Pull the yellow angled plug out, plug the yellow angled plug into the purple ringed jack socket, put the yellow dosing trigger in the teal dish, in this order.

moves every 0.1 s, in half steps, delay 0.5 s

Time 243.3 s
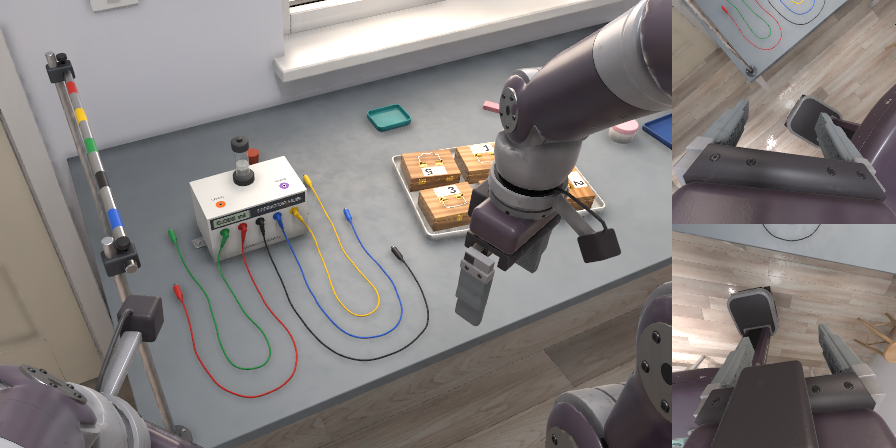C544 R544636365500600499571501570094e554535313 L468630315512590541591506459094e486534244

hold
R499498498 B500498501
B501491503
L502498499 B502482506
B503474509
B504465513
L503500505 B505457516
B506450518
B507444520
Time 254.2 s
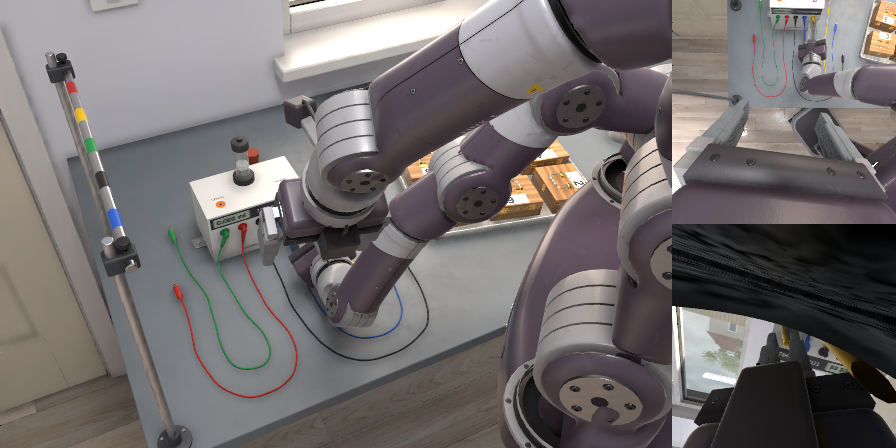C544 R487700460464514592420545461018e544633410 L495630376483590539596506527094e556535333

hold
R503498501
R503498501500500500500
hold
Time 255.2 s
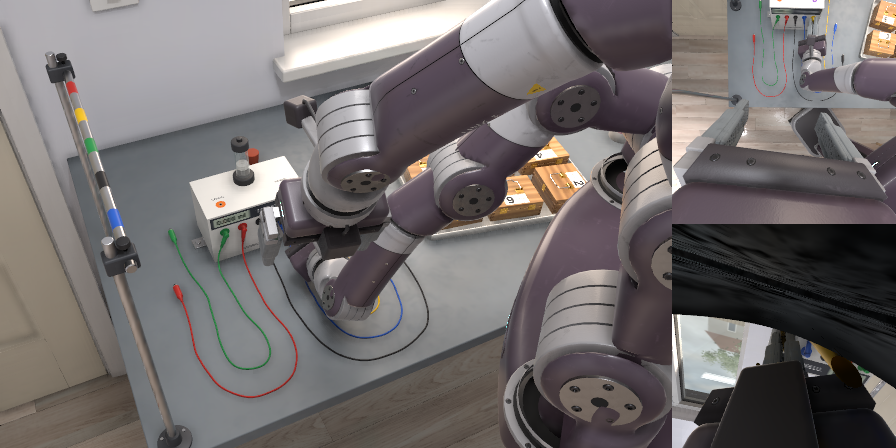C544 R485700463463514592420545461008e543634412 L495630376483590539596506527094e556535333

R513498480
hold
R502500499
hold
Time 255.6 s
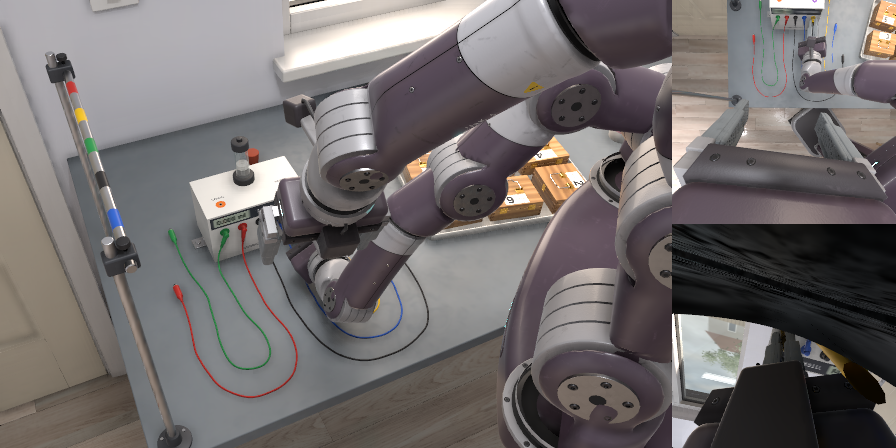C544 R486700461463514592420545461008e543634411 L495630376483590539596506527094e556535333

hold
R503492498502492492500
R504486499503484483500
R506482501505478478500
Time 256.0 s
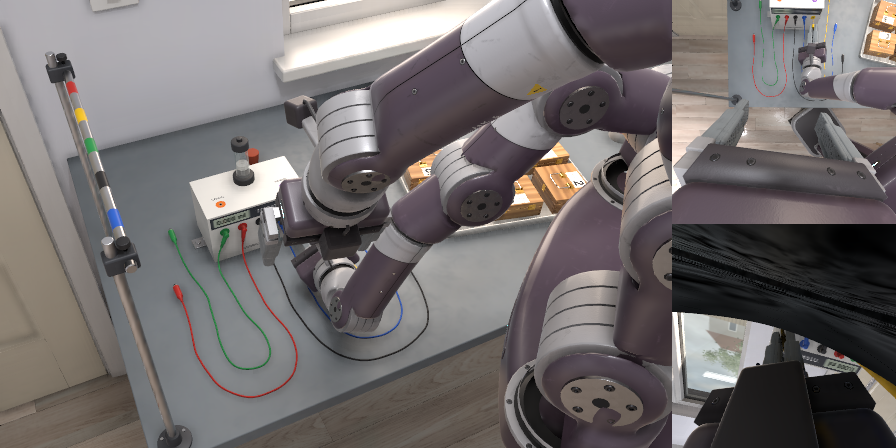C544 R488700457463514592420545461008e544633408 L495630376483590539596506527094e556535333

R504480502505474475500
R503476501506472472500
R503476501506472472500
R504478502506474472500
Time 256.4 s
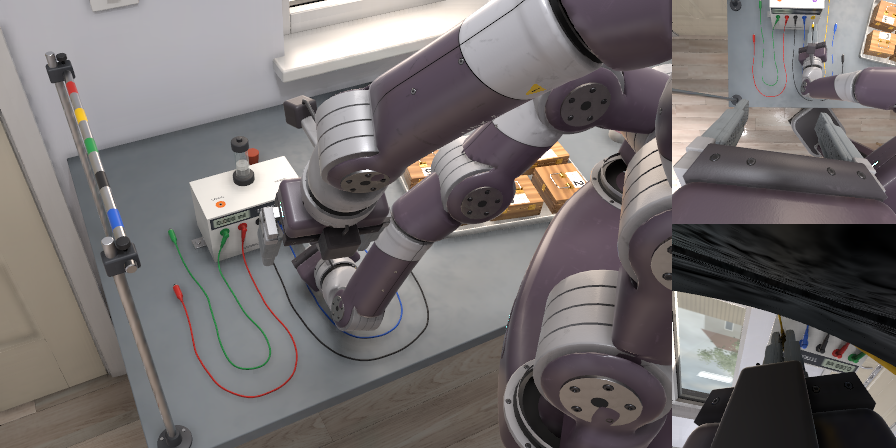C544 R488700457462514591422547460008e544632408 L495630376483590539596506527094e556535333

R504478502506474472500
R504476502506472472500e509446521
R503476501507472474500 Le498498501
R501478502507472474500
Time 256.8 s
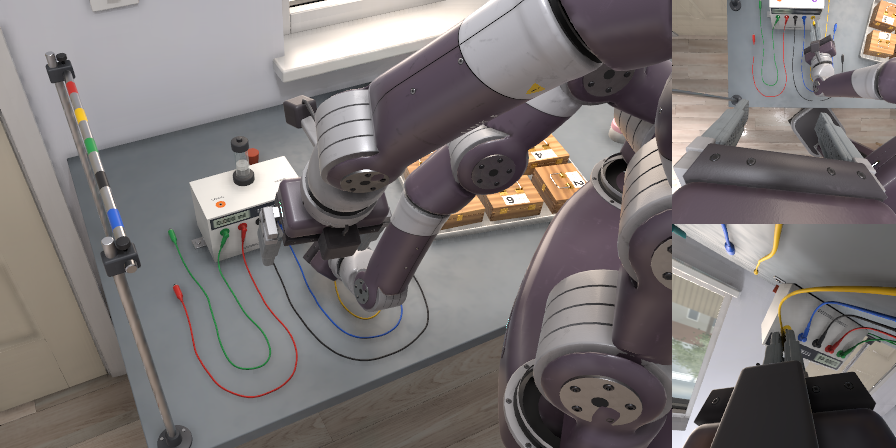C544 R488696457449519584440561449008e547623411 L495630376483590539596506527094e556535333

R502480503506472472500
R501474502506472472500
R501476502506474472500
R498476501506474472500
